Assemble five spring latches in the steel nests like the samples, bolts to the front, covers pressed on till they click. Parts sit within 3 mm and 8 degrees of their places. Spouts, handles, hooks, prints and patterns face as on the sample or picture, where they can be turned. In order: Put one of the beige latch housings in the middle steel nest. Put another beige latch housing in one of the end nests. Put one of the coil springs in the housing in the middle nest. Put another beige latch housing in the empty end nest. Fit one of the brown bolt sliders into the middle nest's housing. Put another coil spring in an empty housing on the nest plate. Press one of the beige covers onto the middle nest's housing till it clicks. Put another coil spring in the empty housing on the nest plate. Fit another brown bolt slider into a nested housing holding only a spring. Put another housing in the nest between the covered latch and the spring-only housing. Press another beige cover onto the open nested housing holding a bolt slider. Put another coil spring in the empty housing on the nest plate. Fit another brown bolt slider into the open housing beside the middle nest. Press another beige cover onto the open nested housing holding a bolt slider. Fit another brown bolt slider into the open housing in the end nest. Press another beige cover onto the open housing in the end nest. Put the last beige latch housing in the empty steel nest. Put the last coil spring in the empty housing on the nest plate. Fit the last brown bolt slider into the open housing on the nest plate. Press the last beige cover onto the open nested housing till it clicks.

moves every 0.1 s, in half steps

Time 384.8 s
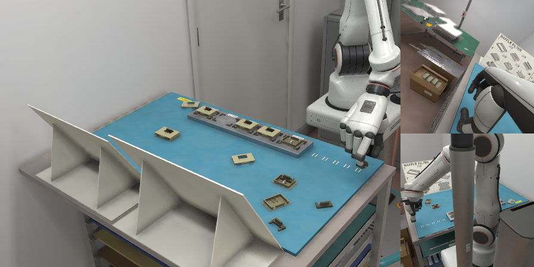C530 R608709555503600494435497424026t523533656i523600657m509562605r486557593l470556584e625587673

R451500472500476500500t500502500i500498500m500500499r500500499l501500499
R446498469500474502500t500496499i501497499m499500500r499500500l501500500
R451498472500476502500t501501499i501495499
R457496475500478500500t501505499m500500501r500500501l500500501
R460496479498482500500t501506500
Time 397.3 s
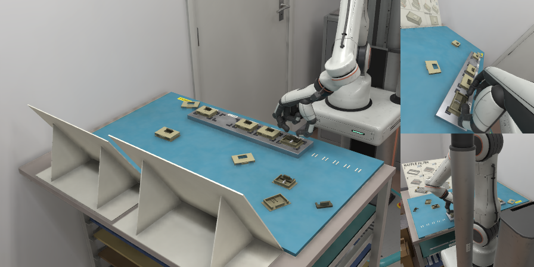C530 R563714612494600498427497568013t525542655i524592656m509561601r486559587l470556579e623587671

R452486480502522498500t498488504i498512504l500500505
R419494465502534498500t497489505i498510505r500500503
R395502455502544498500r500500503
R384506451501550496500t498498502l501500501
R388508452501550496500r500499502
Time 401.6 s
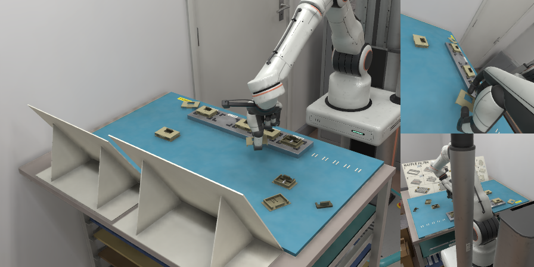C530 R535711599499600502510498599025t523535655i524598657m509564591r486560581l469559573e595602637

R615498543502564498500
R613500542501564496500
R604508539499558496500
R587516534499548496500
R559518524501532496500
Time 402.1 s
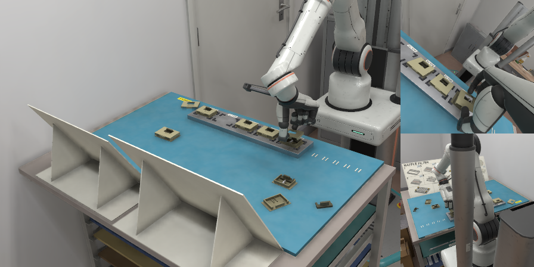C530 R563713609500600502560499580025t523535655i524598657m509563590r486561580l469559573e602595647

R531514513501518496500
R513508506
hold
hold
hold
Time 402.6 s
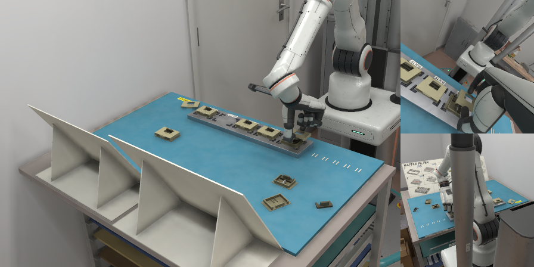C530 R567715610502600502566497575025t523535655i524598657m509563590r486561580l469559573e602595648

hold
hold
R500500502
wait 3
R496500501500502502500t500509497i501491496m500500501r500499501l501500501
R490500500503502504500t501515495i502486494m500500502
R482500499505502507500t502518494i503483493m500500501
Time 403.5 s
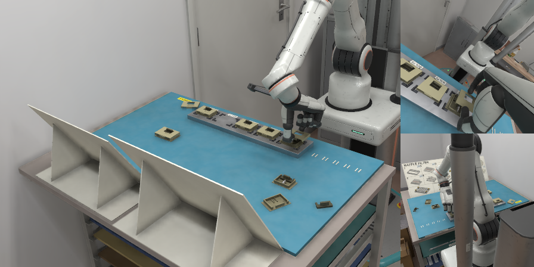C530 R566715610500600503566497575025t523535655i524598657m509563591r486561581l469559573e602595647

R475502498508504509500m500500499r499501499l501500499
R479508497505502507500
R489514498503500504500t501518494
R496514501
R500512502
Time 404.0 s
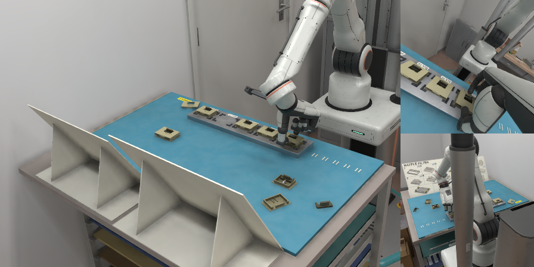C530 R561718609496600508568497574025t524535655i524598657m509563590r485561580l469559573e599598644

R501508504
R500504502
R500504502
hold
hold
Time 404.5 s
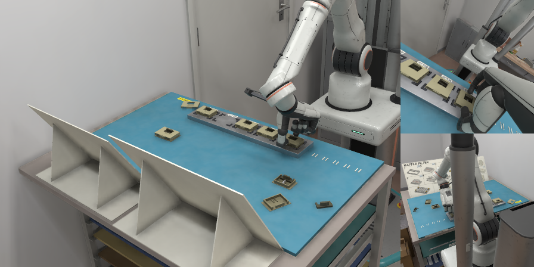C530 R561719609496600508568497574025t524535655i524598657m509563590r485561580l469559573e599598643

hold
Rt500509497i501491497l500501500
R500500502t500501500i500499500l500500501
R500498502t500499500i500501500l500499500
Rt500498500i500502500l501500500
R500494502t500497500i500503500l501500500
R500490502t499496503i499504503m500499502r500499502l501499502
R500486502m500499508r500500505l500500504
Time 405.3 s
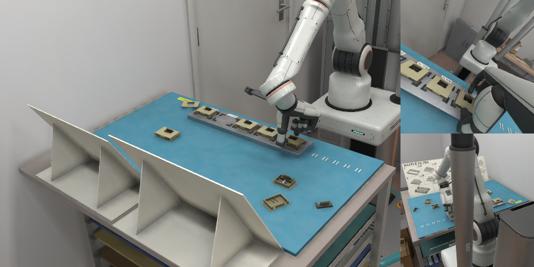C530 R561718610496600508568497574031t523531657i523602659m509563591r485561581l469558574e599598644

R500482500i499502502m500498510r500499506l501498506
R498474490500496500500m500499510r500500506l501499504
R494470475500488500500t500501498i500499498m500500507r501496506
R487478447498474500500r500497505l501498504
R479492423498462498500m500501502r500498505l501498504
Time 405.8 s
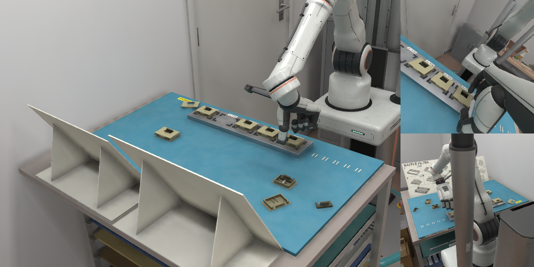C530 R559712601495600506557498582030t523531656i523602658m509562604r486557591l469555581e600598642

R474500405500452498500l501499504
R470502394500448498500m500500501
R471500389498446498500
R469500390498444498500l500500501
R469500390498446498500
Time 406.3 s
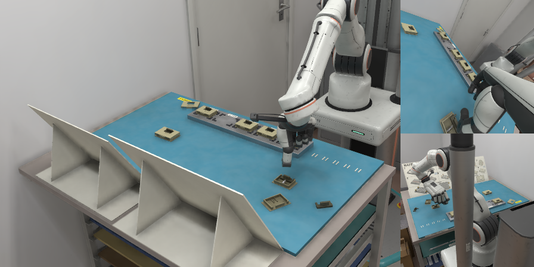C530 R551712575497600504516496599030t523531656i523602658m509562605r486557594l470555584e598610623

R469502390498446498500
R469508390496446499500
R469516392496446499500
R472524407498452498500
R477526423498460500500
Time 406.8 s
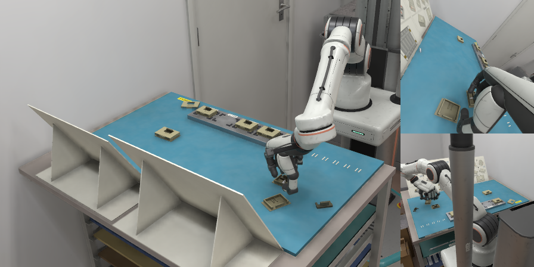C530 R543716544500600504465496593030t523531656i523602658m509562605r486557594l469555584e597629607

R483520450496474501500
R492510475496488501500
R495502493
R498500498496498503500
hold
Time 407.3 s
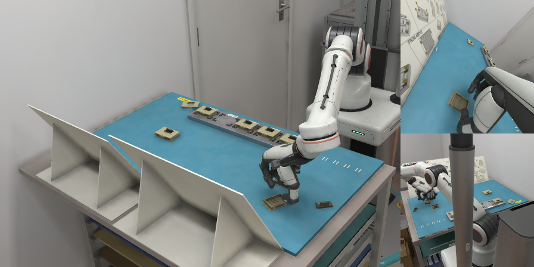C530 R541719538499600502456497590030t523531656i523602658m509562605r486557594l469555584e598634604

hold
hold
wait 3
R499496504
hold
hold
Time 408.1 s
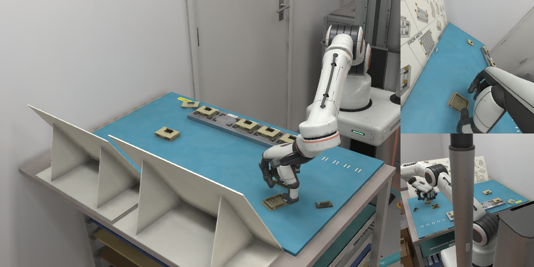C530 R541718538499600502456498590030t523531656i523602658m509562605r486557594l469555584e598633604

hold
R498504498
R495508495
R493518495
R493524495500500500500
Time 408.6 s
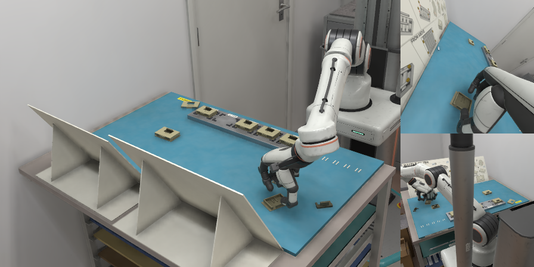C530 R540722537499600502457497590030t523531656i523602658m509562605r486557594l469555584e597636603

R495522497
R498514500t501503499i501497499
R500510502t501509499i501492499
R500508502t501505500i501497500
R500506502t500502499i500499499m500500499r500500499l501501499
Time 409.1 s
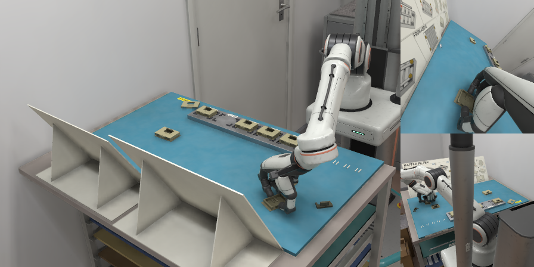C530 R540726536499600502457497590022t524536655i524598657m509562605r486557594l469555584e596639601

R500504502t500503498i500497498m500499495r500500496l501501496
hold
Rt501505499i501495499m500500495r500500496l501501496
Rm500500495r500500496l501501497
Rm500500496r500500496l501501497
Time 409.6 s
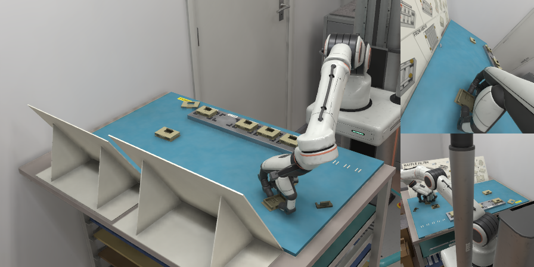C530 R540726536499600502457497590022t524536654i524597656m509561597r486557587l470557578e596639601

Rm500500496r500501496l500501497
R501494504m500500496r500501496l500501497
R499484504m500500496r500501496l500501497
R499462506500498500500m500501496r500501496l500501497
R496440513500496500500
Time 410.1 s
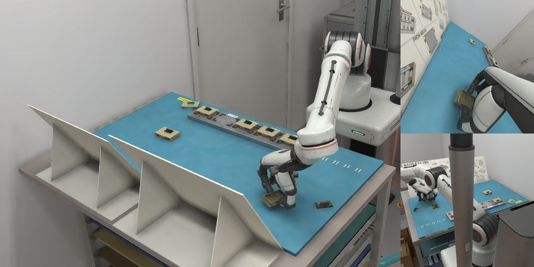C530 R540721537499600502455498590022t524536655i524597656m509562591r486558581l469559573e597637602

R492430534500486500500m500502498r499502498l500501498
R483434554500476500500
R480448570500468500500
R477470579502464500500r500502499
R477484581502462500500
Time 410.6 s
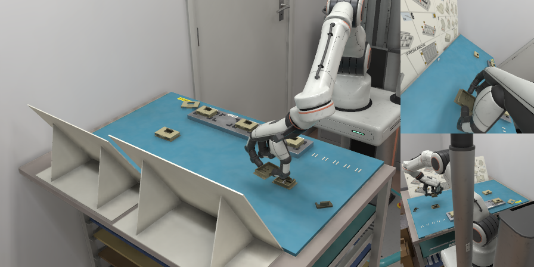C530 R535708553499600502433498574023t524536655i524597656m509564589r486561579l469560572e601614619

R473490588500460502500
R470494596500456502500
R470496607500452502500
R467498615500448502500
R464498620500446502500
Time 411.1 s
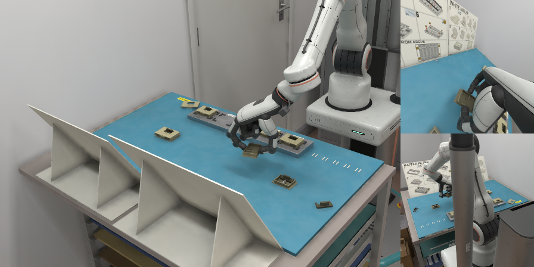C530 R526707581499600500407499537023t524536655i524597656m509564589r486561579l469560572e607594646

R464498620500446502500
R465496618500446502500
R465496618501446504500
R468498609501452504500
R473498592502460502500
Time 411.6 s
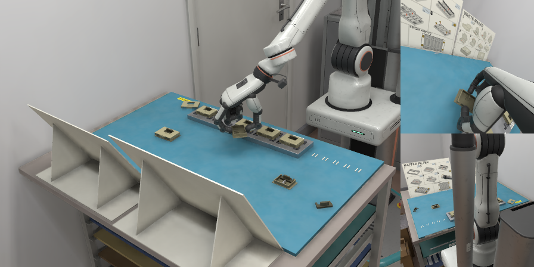C530 R518708611498600499401498488023t524536655i524597656m509564589r486561579l469560572e619587672

R478498571502468502500
R481496554500476502500
R486498547500480502500
R488496539500484502500
R490498534500486500500
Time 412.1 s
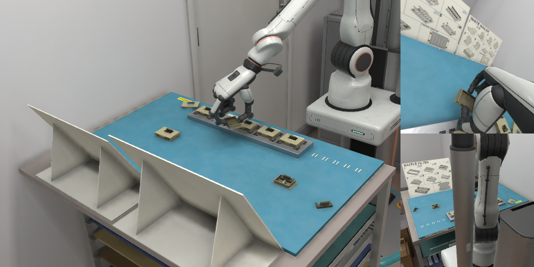C530 R514707623498600499405497468023t524536655i524597656m509564589r486561579l469560572e623587676

R491498530502488500500
R491498530502488500500
R491500530500486500500
R491500530500486500500
R490500534500484500500
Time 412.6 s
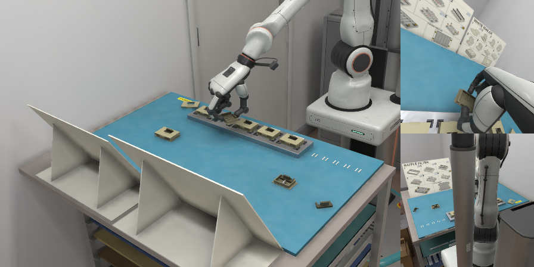C530 R511707632498600499410498456023t524536655i524597656m509564589r486561579l469560572e623587676

R490500536500482500500
R487500541500480500500
R486498547500478500500
R484498558500474500500
R479500568500468502500
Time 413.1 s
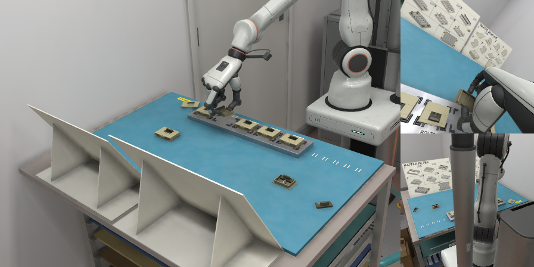C530 R508707643499600498420498440023t524536655i524597656m509564589r486561579l469560572e619587677

R477504569500466502500
R483514556500474500500
R490528536502484498500
R497540517502492500500
R499540504
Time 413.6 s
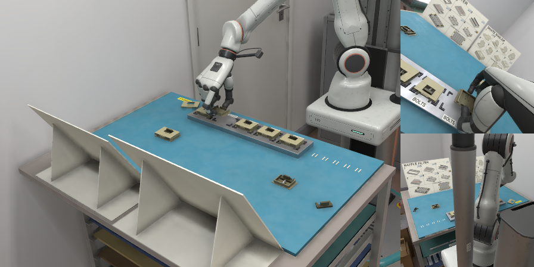C530 R504714655499600497434497425023t524536655i524597656m509564589r486561579l469560572e607589679

R502528500502500500500
R502514500
hold
hold
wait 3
R502500498
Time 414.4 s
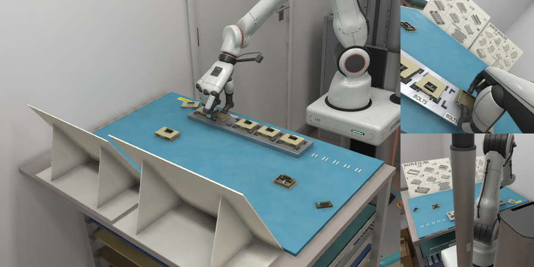C530 R504717655499600498434498425023t524536655i524597656m509564589r486561579l469560572e604589679

hold
hold
hold
R506498499
R512500500
R522506500498500500500
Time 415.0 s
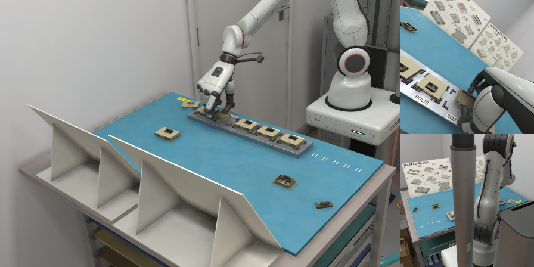C530 R505717655499600498434498425023t524536655i524597656m509564589r486561579l469560572e605589679

R527510502498500498500
R519512503
R511514502
R504512499
R502508500
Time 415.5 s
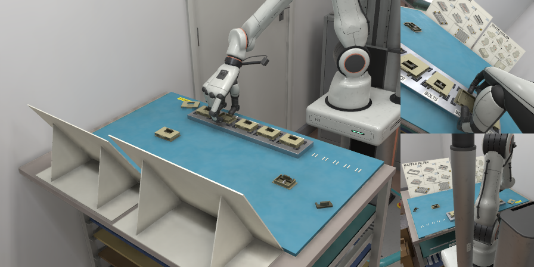C530 R509720655499600497434497425023t524536655i524597656m509564589r486561579l469560572e605589679

R500506500
hold
R500500500
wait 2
Rt500503499i500498499
R502498500t499500500i500499500
R502496500t500499500i500501500
R500494500t500498500i500502500
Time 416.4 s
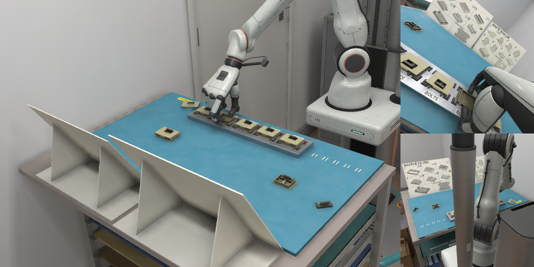C530 R509721655500600497434498425024t524535655i524597656m509564589r486561579l469560572e605589679

R500490500t500497500i500503500
R500482500t500497500i500503500
R499462494500502500500m500499506r500499502l500499502
R497446484500506500500t500499500m500499508r500497509l501497508
R491444459500518500500m500500508r500498506l501498505
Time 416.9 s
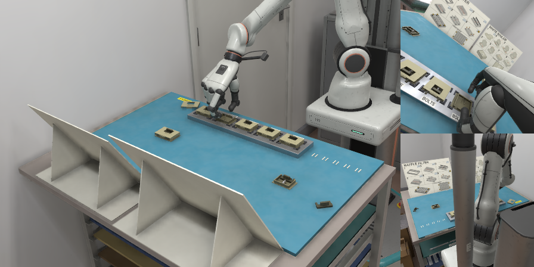C530 R509713654499600497432497427029t524532655i524601656m509562595r486559583l469558575e610588678

R485456434500526500500t501506500i500497500m500499511r500498511l501498510
R481474424500530500500t501507500i500495500
R482490428500530500500t500506500i500495500
R483496434500528500500t499500500i500499500
R486498444500524500500t499502499i500498499m500500498r500500498l501500498
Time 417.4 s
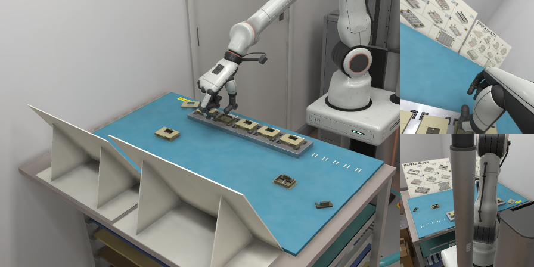C530 R504707636500600498415499447019t524538655i524596656m509561606r486557594l470556585e615588675

R488498451500520502500t500501500i500498500m499500500r500499500l501500500
R490498455500518502500t500500499i500498500
R491498457498516502500t500499500i500500501r500500501l500500501
R489498459498516500500t501500500i500499500
R491498459500518500500t500500501i500499500
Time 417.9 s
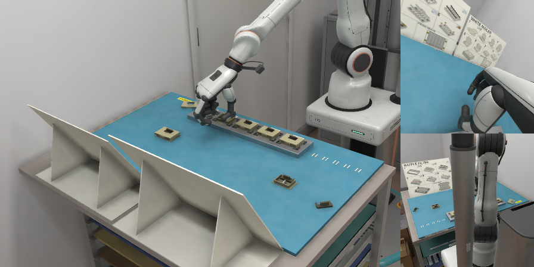C530 R500707624500600498407499462018t524538654i524595657m508561605r486557594l470556585e612588672

R491500459500518500500
R489498457498518502500
R489500457500518500500
R487498445500522500500
R483498434500528500500
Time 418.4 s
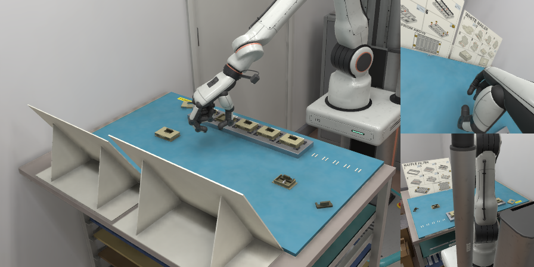C530 R497707611500600499402500479018t524538655i524595657m508561605r486557594l470556585e606590667

R478498421500534502500
R473498403500542502500
R469500388500548500500
R468506384500548500500
R471512389500546500500
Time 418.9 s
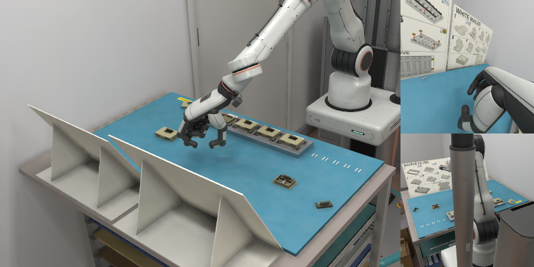C530 R489708584500600500402500519018t524538655i524595657m508561605r486557594l470556585e592599647

R475520401500540500500
R477528415500536500500
R478532421500534500500
R480532430500528500500
R483532438498524500500
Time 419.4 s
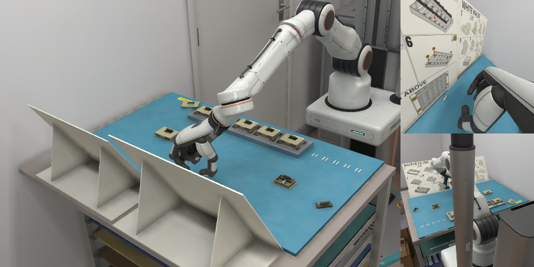C530 R482715560500600501414500552018t524538655i524595657m508561605r486557594l470556585e579623623

R485528450498522500500
R490518465498514500500
R495510481498508500500
hold
hold
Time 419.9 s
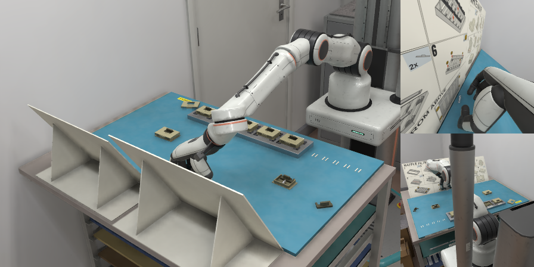C530 R480720552500600501422500562018t524538655i524595657m508561605r486557594l470556585e574639614

hold
R500498502
hold
hold
R501498504
hold
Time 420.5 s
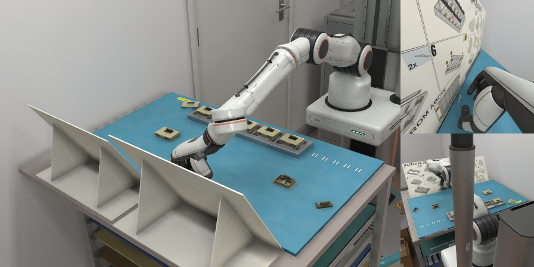C530 R480720552500600500421500562018t524538655i524595657m508561605r486557594l470556585e574639614

hold
R498500498498500502500
R495504497495498505500
R493512493491498506500
R490516492489498508500
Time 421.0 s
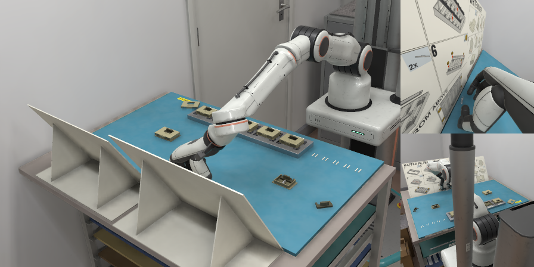C530 R478722550497600496421500561018t524538655i524595657m508561605r486557594l470556585e575637615

R493518493493500505500
R498512498496500503500t500503500i500497500
R500508500t501505500i501495500
Ri501495500
R502502502i500495500
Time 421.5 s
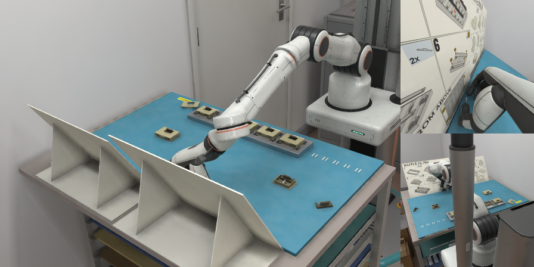C530 R477725549495600493421500561011t524543655i525590657m508561605r486557594l470556585e575637615

R502502502t500502500i500495500
R500502502t500502500i500495500
R500502502t500503500i501494500
Rt500504500i501494500
Rt500500499i500499499
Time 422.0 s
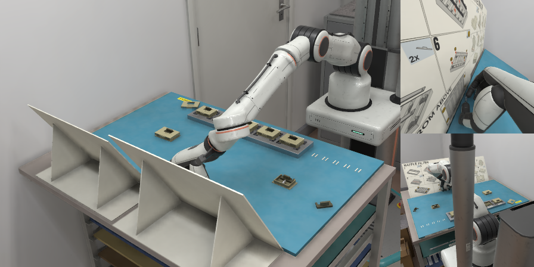C530 R477726549495600493421500561006t524545656i526585658m508561605r486557594l470556585e575637615

Rt500502498i500497498m500501497r500500497l500500498
Rm501500495r500500496l501500496
R502498502t500504499i500496499r500500496
R502490502m500500495r500500496l501501496
R503482504500498500500m500500495r500500496l501501496
